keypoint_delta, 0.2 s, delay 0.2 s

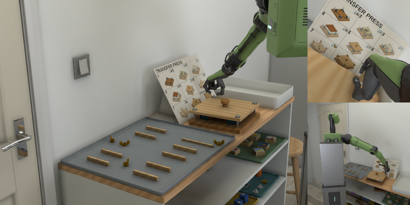R 279 684 2169, -3 100 3, -80 -4 59, 17, tips 16 24 107, 17 69 108, 6 44 70, -10 41 62. Base. Camera 766, -1 31 95, 100 2 0

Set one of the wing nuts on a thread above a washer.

R499484504509499495497501493t500500500i500501500m500500503r500500503 B500500500
